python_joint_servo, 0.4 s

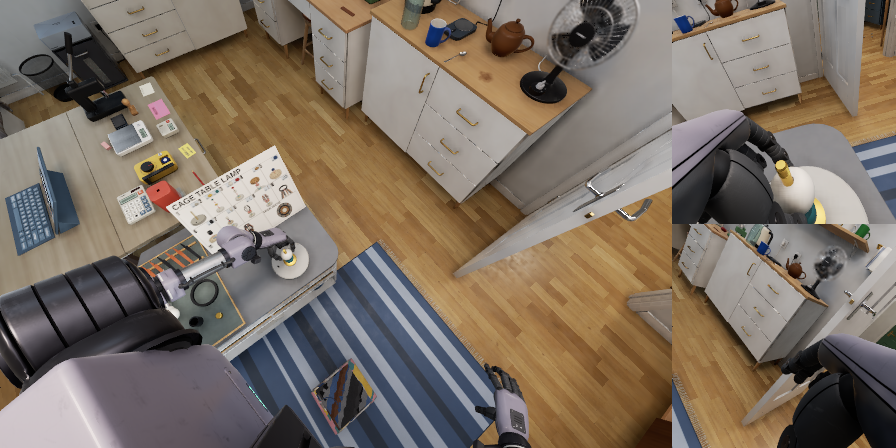R joints -20 30 97 59 -31 -36, 387 -375 158, 21 12 -97, 91 34 23, 96, tips 15 -12 123, 26 106 124, 5 106 125, -16 106 122, -40 102 103. L joints -33 29 99 52 -31 -6, 262 356 111, -4 -34 -94, -100 0 4, 23, tips 14 -20 124, 23 -71 126, 5 -45 62, -12 -43 56, -28 -40 50. Torso joints 639. Base. Head 44 67. Camera 202 40 1008, 28 27 -92, 69 -72 0
right.servo_j([-0.347, 0.529, 1.692, 1.032, -0.534, -0.627])
right.gripper.move(0.096)
right.move_thumb(0.015, -0.012, 0.123)
right.move_index(0.026, 0.106, 0.124)
right.move_middle(0.005, 0.106, 0.125)
right.move_ring(-0.016, 0.106, 0.122)
right.move_little(-0.040, 0.102, 0.103)
left.servo_j([-0.572, 0.501, 1.733, 0.903, -0.540, -0.106])
left.gripper.move(0.023)
left.move_thumb(0.014, -0.020, 0.124)
left.move_index(0.023, -0.071, 0.126)
left.move_middle(0.005, -0.045, 0.062)
left.move_ring(-0.012, -0.043, 0.056)
left.move_little(-0.028, -0.040, 0.050)
torso.move(0.639)
base.move(0.000, 0.000, 0.000)
head.move(0.768, 1.172)

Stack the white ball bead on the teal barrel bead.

right.servo_j([-0.347, 0.530, 1.692, 1.034, -0.535, -0.629])
right.move_index(0.026, 0.105, 0.124)
left.servo_j([-0.525, 0.464, 1.645, 0.953, -0.532, -0.206])
left.gripper.move(0.008)
left.move_thumb(0.016, -0.035, 0.121)
left.move_index(0.022, -0.056, 0.122)
left.move_ring(-0.012, -0.044, 0.056)
